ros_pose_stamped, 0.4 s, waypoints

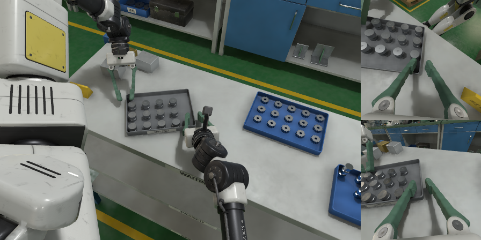R 505 423 34, 18 87 -45, 98 -20 0, 26. L 300 599 32, -15 -69 -70, -98 21 0, 26. Camera 268 -110 767, 20 58 -79, 95 -33 0
right_pose: {position: {x: 0.5046, y: 0.4232, z: 0.0335}, orientation: {x: -0.662, y: -0.537, z: -0.405, w: 0.330}}
right_gripper: {position: 0.0262}
left_pose: {position: {x: 0.2999, y: 0.5990, z: 0.0323}, orientation: {x: 0.580, y: -0.718, z: 0.241, w: 0.300}}
left_gripper: {position: 0.0260}

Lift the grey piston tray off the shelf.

right_pose: {position: {x: 0.5059, y: 0.4255, z: 0.0260}, orientation: {x: -0.662, y: -0.536, z: -0.406, w: 0.330}}
left_pose: {position: {x: 0.2990, y: 0.5962, z: 0.0253}, orientation: {x: 0.580, y: -0.718, z: 0.242, w: 0.298}}
